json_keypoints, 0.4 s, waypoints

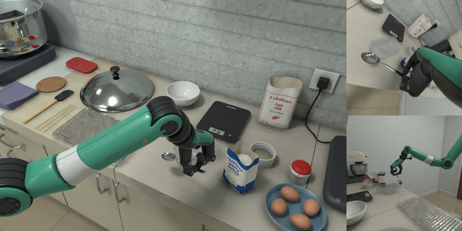R 578 -447 124, -14 -19 -97, 96 -28 -8, 0, tips 25 43 133, 28 67 135, 9 55 88. Camera 79 -635 754, 68 37 -63, 48 -87 1
{"arm": {"points": [595.3, -424.7, 240.5, 568.8, -444.4, 124.7, 587.9, -450.1, 123.0], "thumb": [24.7, 43.3, 133.5], "index": [28.0, 67.2, 135.4], "middle": [8.5, 54.5, 87.6]}}

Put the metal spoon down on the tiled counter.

{"arm": {"points": [572.5, -431.5, 173.5, 560.8, -433.5, 53.6, 581.0, -436.0, 53.4], "thumb": [25.6, 46.9, 131.6], "index": [27.7, 64.7, 134.7], "middle": [8.5, 54.5, 87.9]}}
